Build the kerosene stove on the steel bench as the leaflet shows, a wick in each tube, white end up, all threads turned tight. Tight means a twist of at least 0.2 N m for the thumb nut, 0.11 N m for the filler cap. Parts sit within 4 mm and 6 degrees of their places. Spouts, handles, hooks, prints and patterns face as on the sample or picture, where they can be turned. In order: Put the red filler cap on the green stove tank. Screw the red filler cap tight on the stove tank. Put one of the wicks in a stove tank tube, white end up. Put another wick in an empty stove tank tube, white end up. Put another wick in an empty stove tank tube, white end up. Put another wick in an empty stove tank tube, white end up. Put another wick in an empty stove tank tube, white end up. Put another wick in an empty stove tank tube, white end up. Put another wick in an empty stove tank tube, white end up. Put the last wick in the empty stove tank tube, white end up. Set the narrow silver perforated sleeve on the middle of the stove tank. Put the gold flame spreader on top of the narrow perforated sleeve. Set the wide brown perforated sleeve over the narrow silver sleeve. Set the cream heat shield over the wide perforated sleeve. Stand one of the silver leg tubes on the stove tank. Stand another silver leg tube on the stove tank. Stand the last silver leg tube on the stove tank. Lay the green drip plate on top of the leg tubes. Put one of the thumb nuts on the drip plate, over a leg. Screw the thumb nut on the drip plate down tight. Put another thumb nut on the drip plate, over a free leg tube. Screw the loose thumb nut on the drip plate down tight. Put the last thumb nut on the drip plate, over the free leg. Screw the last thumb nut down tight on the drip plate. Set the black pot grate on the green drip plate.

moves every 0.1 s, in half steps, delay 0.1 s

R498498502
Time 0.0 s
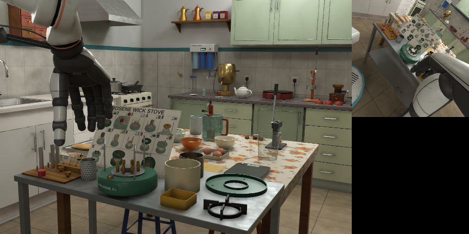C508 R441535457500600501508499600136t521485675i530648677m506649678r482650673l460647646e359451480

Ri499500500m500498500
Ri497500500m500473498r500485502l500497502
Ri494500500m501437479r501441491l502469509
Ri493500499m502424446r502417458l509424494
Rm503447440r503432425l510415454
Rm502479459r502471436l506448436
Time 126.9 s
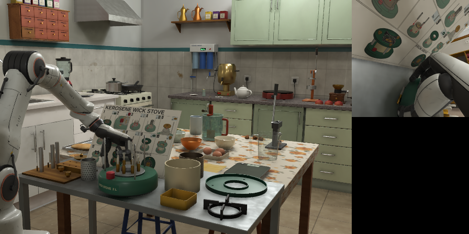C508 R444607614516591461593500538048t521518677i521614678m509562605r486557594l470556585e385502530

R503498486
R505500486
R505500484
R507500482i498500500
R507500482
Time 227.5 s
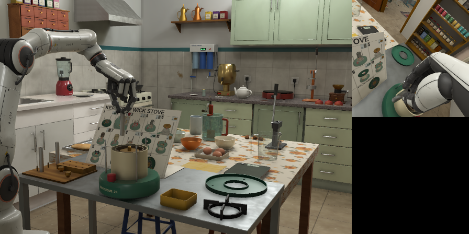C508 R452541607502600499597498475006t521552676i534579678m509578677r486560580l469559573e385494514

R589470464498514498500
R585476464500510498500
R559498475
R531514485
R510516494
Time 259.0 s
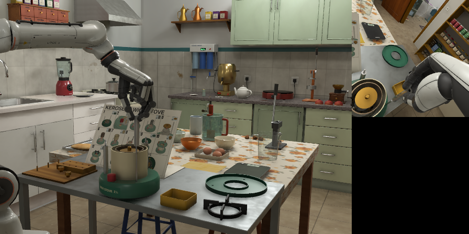C508 R466543560500600500599500511005t521552676i534578678m508580677r485561580l469559573e365491474

R500510498
R502510498
R502510498
R502510498
R502510498
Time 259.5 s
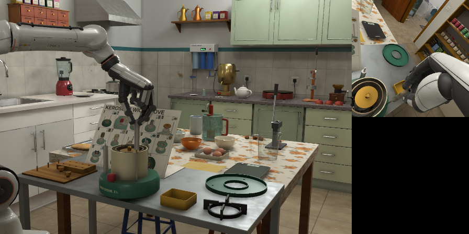C508 R466546560500600500599500511005t521552676i534578678m508580677r485561580l469559573e365492474

R502510498
R502510498
R500510500
R498510500
R498508500
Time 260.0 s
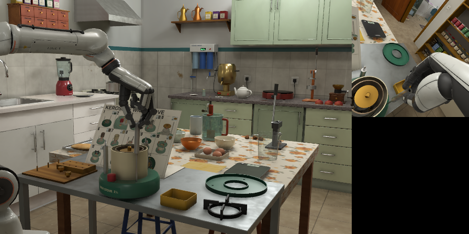C508 R466549560500600500599500511005t521552676i534578678m508580677r485561580l469559573e364492474

hold
R500500500
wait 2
R496516502
R492534504
R492552502
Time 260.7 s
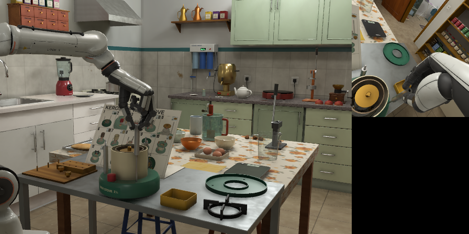C508 R466551560500600500599500511005t521552676i534578678m508580677r485561580l469559573e364492474

R496562500t504513496i497490497
R498568500
R500564500
R500552500
R498536500
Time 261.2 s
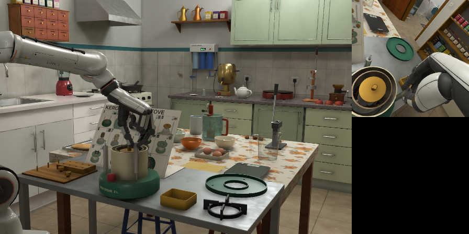C508 R465567560500600500599500511005t521552676i534579678m508579677r485561580l469559573e365492474

R498522498
R498516498
R498510500
hold
hold
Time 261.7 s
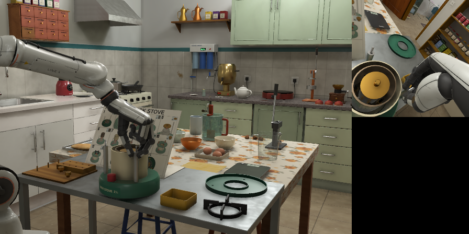C508 R465574560500600500599500511005t521552676i534579678m508580677r485561580l469559573e365491474

hold
Rt502507498i499494498m500498499
R498500500t500499500i500499500m500499500
R498498500i500501500m500501500
R500492500t500498500i499502500m500502500
R500474500t500498500i499502500
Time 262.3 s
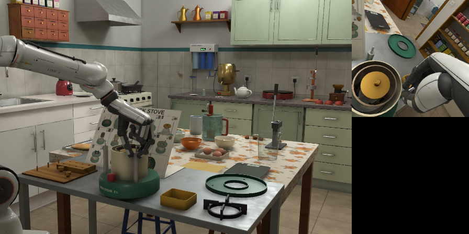C508 R465573560500600500599500511009t521550676i534581679m508582678r485561580l469559573e365491474

R498452498t500497500i500502500m500502500
R494424496t500494500i500509499m500507499r500500504l501498503
R490406492t500496500i500507499m500506500r500498505l501496505
R483400485m501504500r500497510l501498507
R475408479l500499505
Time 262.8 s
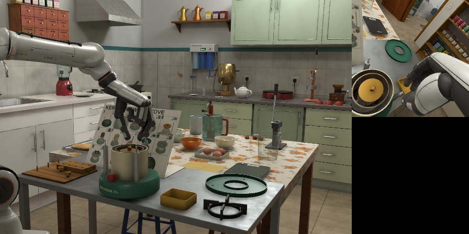C508 R463554559501600500599499511022t521545676i533589678m508588678r486558586l469556578e362492471

R477426481r500501505l501500503
R483450485r500500503l501500502
R492476492r500500503l501500502
Rl500500503
Rr500499502
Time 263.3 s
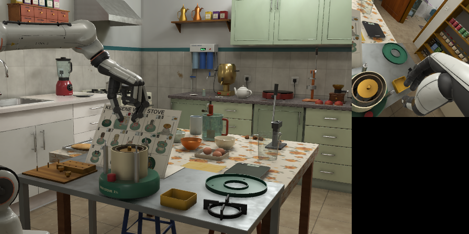C508 R459542556501600500599499511023t521545676i533589678m509588678r486558593l470556582e360493468

hold
Rl501500501
B499495500
B496487500
B493478500
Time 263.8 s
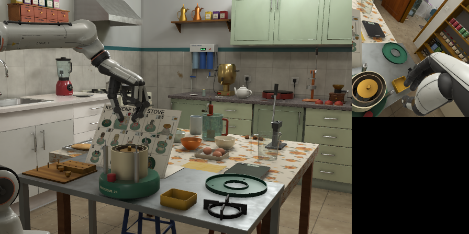C508 R461542555501600500599499511023t521545676i533589678m509588678r486557594l470556584e362493467

B490469500
B487461500
B485454500
B483448500
B482443500
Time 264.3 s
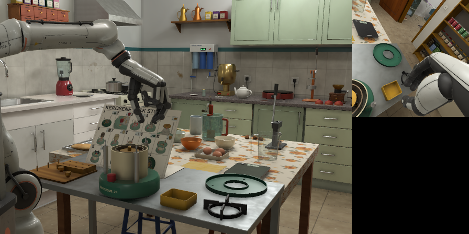C508 R480542547501600500599499511023t521545676i533589678m509588678r486557594l470556584e378493461

B480438499
B479436499
B478434500
B479434500
B479435500
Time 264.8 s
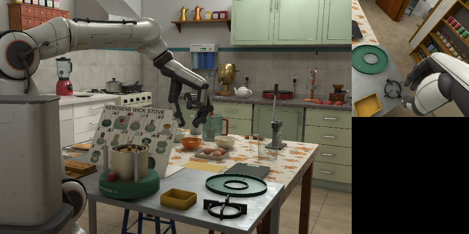C508 R513542533500600500599500511023t521545676i533589678m509588678r486557594l470556584e410493447

B480438500
B481442500
B483447500
B485453500
B487459500
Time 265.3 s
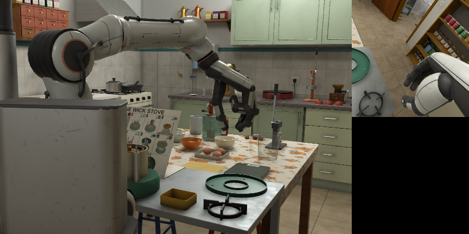C508 R546542519500600500599500511023t521545676i533589678m509588678r486557594l470556584e447493432

B489467500
R498498500500500500500 B492476500
B495485500
hold
R496500502
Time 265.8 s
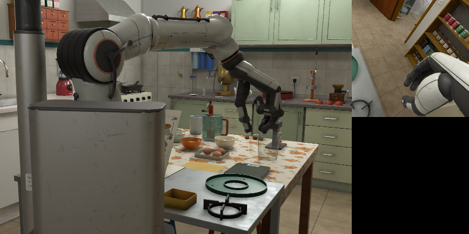C508 R557542514500600500599500511023t521545676i533589678m509589678r486557594l470556584e458493427

hold
hold
hold
R500478502t501496500i500503500m500504500
R500462508500498500500t501490500i500509500m500509500
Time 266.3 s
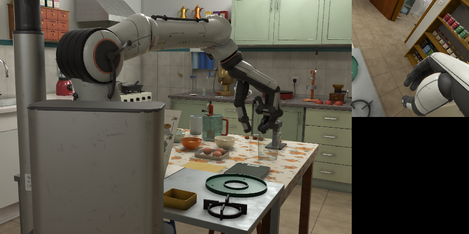C508 R557542515500600500599500511023t521545676i533589678m509589678r486557594l470556585e458493428

R505486534500490500500t500486500i500514500m500514500
R511526558500480500500t500483500i500516500m500516500
R511542558500472500500t500483500i500517500m500517500
R506538546500466500500t500483500i500517500m500517500
R506534540502464500500t500488500
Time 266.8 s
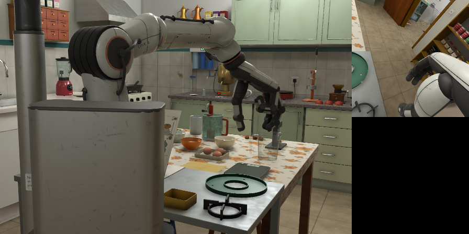C508 R559544526500600499595501530074t521519676i533615678m509615678r486557594l470556585e462492433

R506534538502464500500
R506536536502464500500
R506536536504464500500
R506534536504464498500
R506534536502464498500
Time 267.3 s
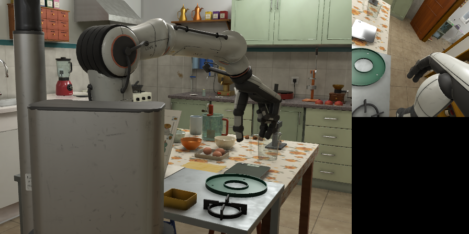C508 R560554536500600499580501560086t521513676i533620678m509620678r486557594l470556585e465491437

R506534538502464500500
R506536538502464500500
R508536536504464500500
R508534536504464500500
R508534536502466500500
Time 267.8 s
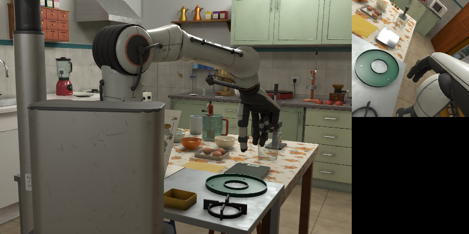C508 R562563546500600499555501584086t521513676i533620678m509620678r486557594l470556585e473490445

R506534538502464500500
R504536536502464500500
R506534536502464500500
R506536536502464500500
R506534536502466500500
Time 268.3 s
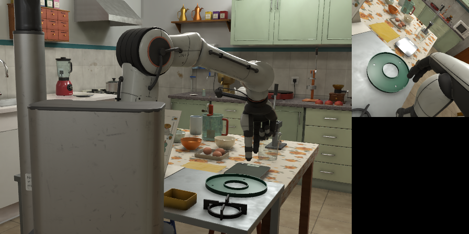C508 R563573557501600499523501597086t521513676i533620678m509620678r486557594l470556585e484491455

R505536534502466502500
R505536534502464502500
R505538534502464500500
R503538532502464500500
R503542530502464502500
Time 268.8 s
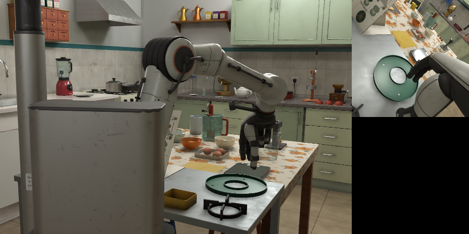C508 R565583566501600500490500599086t521513676i533620678m509620678r486557594l470556585e497496467

R505550530500466502500
R505566530500476500500
R503578528502486500500
R501570518502494500500
R500550508
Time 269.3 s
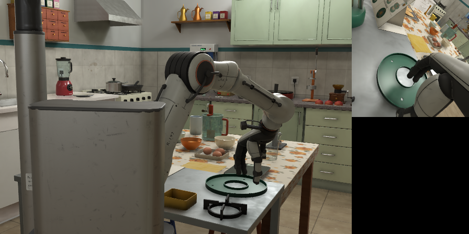C508 R566601574500600499470500595086t521513676i533620678m509620678r486557594l470556585e508503477

R500526500
hold
hold
hold
hold
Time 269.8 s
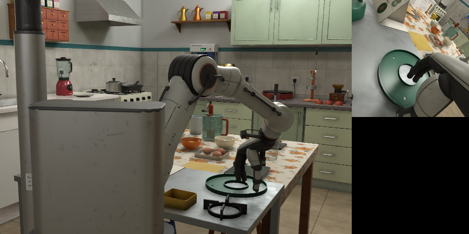C508 R566604574500600500470500595086t521513676i533620678m509620678r486557594l470556585e509504478

hold
R498496498
R496496498
hold
R498498498
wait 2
R496510502
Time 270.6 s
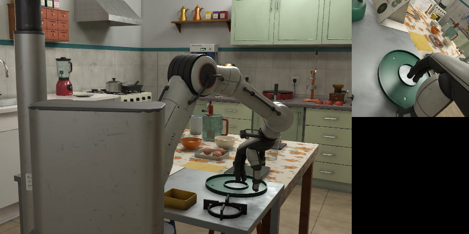C508 R566604574500600500470500595086t521513676i533620678m509620678r486557594l470556585e508504478

R492522504
R492526504
R496522500
R498512498
hold
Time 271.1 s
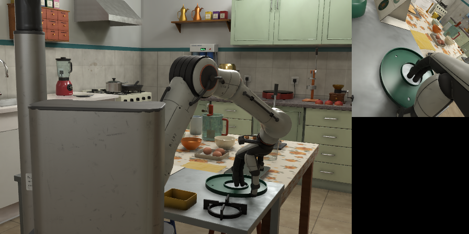C508 R565610575500600500470500595086t521513676i533620678m509620678r486557594l470556585e509505479

hold
R500498498
R500504498
R498508498
R498510500
R498508500
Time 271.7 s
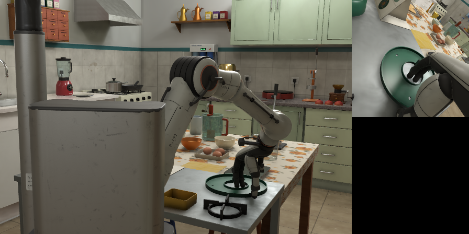C508 R565611575500600500470500595086t521513676i533620678m509620678r486557594l470556585e510505480

R498498498
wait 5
Rt500505500i500497500m500498500
Rt500507500i500495500m500495500
Rt500507500i500495500
Rt500505500i500495500m500495500
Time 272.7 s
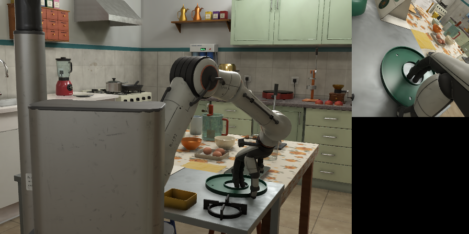C508 R565611575500600500470500595077t522518676i533616678m509616678r486557594l470556585e510505480

Rt500504500i500495500m500495500
Rt500504500i500495500m500495500
Rt499500500i501500500m499500500
Rt500504500i500499500m500499500r500500498l500500499
Rt500508500i500497500m500498500r500500496l501500496
Rt501510499m500496499r500500496
Ri500496500r500500496l501501496
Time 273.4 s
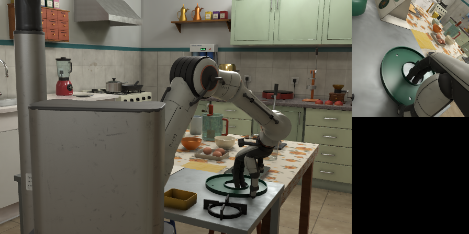C508 R565611575500600500470500595071t522521677i534613678m509613678r486557591l470556581e510505480

Rt500510499i499494499m500494499r500500496l501501496
Rr500500496
Rr500501496l500501497
Ri500495500r500501496l500501497
R502498498500498500500
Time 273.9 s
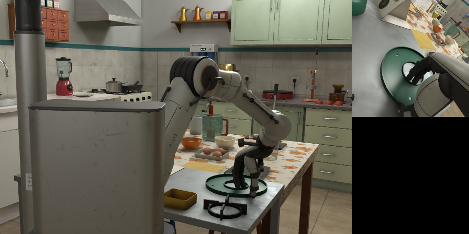C508 R565611575500600500470500595070t522521676i533612678m509613678r486557585l470557576e510505480

R513498487500494500500r500501496l500501497
R527498475500490500500
R539498466500484500500
R545498466500476500500t501510499r499502499l500501499
R549500466500474500500
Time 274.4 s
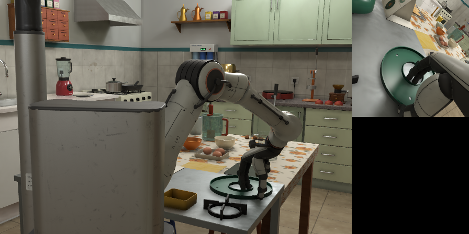C508 R571611570500600500461500592070t521521676i533612678m509613678r486558581l469559573e513507480

R549498466498472500500
R549498468498472500500r500502499
R547498470498474500500
R545498470498474500500
R545498472498472500500
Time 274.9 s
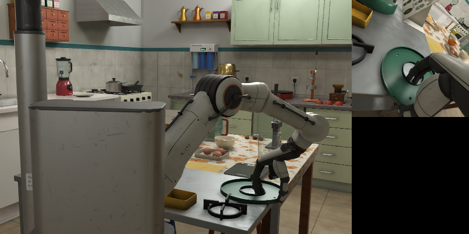C508 R584611561500600500438500579070t522521676i533612678m509613678r486561580l469560572e525516482

R545498472498472500500
R545498472498474500500
R539498474498476500500
R533498479498480500500
R525498479498486498500
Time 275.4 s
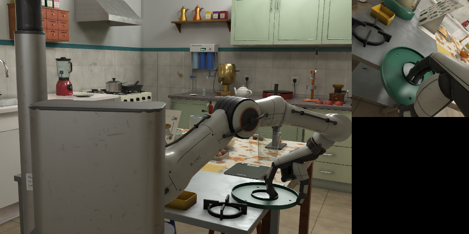C508 R596611554500600500421499561070t522521676i533612678m509613678r486561580l469560572e537530485

R517498481
R509498488500498500500
hold
hold
hold
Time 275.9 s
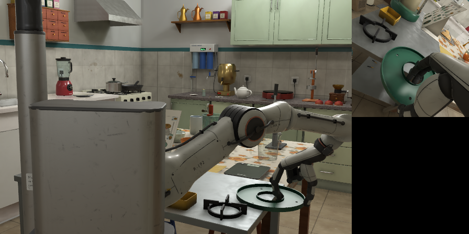C508 R600611551500600501418499558070t522521676i533612678m509613678r486561580l469560572e541536485

R492498502t499510499
R488498505
hold
hold
hold
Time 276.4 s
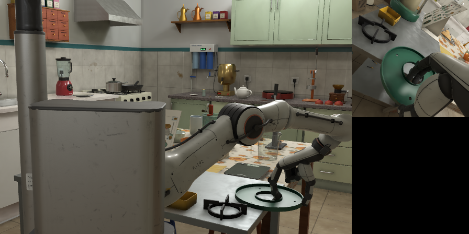C508 R599611552500600500418499558070t521521677i533612678m509613678r486561580l469560572e540535485

R498496498t500508500i500496500m500496500
Rt500503500i500499500m500499500
R498496498t500499500i500501500m500501500
Rt500499500i500501500m500501500
Rt500498500i500502500m500502500
Rt500498500i500503500m500502500
Rt500496500i500504500m500504500
Rr500499502l501498503
Rr500495505l501497504
Rr500497508l501497508
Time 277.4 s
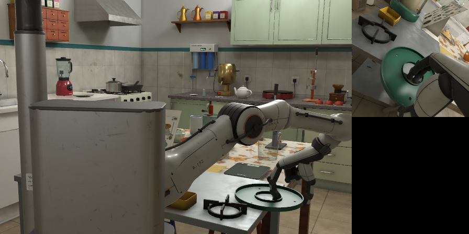C508 R599611552500600500418500558081t521515677i533617678m509618678r486560581l469558574e540534485

R498500498r500499505l500499505
R496502500r500500503l500499504
R496508500r500500503l501500502
R498508498l501500502
Rr500500503l501500503
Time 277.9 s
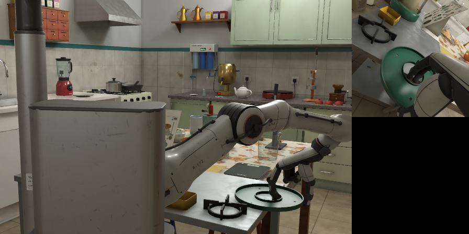C508 R598612552500600500418500558081t521515677i533617678m509618678r486557589l470556581e540535485

Rr500500503
R498498498r500500503l500500502
hold
Rt500505500i500496500m500495500
hold
